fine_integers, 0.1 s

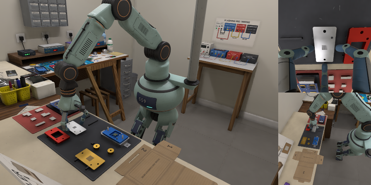R 517 -90 17, 0 0 -100, 85 -52 0, 67, tips 0 -41 143, 36 21 143, -36 21 143. Base. Camera 929 559 514, -75 -52 -41, -59 80 6
51656,-8969,1707,-27407,-15306,-11,6676,0,-4060,14300,3626,2055,14338,-3626,2094,14300,0,0,0

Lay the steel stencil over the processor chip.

51656,-8969,1307,-27405,-15313,-10,6718,0,-4160,14303,3611,2031,14292,-3620,2078,14309,-11,-17,0
